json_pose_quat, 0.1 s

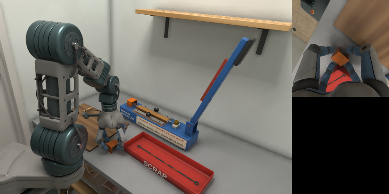R 406 -86 34, -1 -10 -99, 100 -10 0, 56, tips 0 -38 157, 38 0 157, 0 38 157, -38 0 157. Base. Camera -69 -572 587, 74 51 -44, 60 -80 6
{"arm": {"position": [0.406, -0.086, 0.034], "rotation": [0.035, 0.740, 0.671, -0.037], "gripper": 0.056, "thumb": [0.000, -0.038, 0.157], "index": [0.038, 0.000, 0.157], "middle": [0.000, 0.038, 0.157], "ring": [-0.038, 0.000, 0.157]}, "base": [0.000, 0.000, 0.000]}

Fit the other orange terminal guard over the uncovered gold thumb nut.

{"arm": {"position": [0.406, -0.086, 0.035], "gripper": 0.037, "thumb": [0.000, -0.027, 0.157], "middle": [0.000, 0.027, 0.157]}}
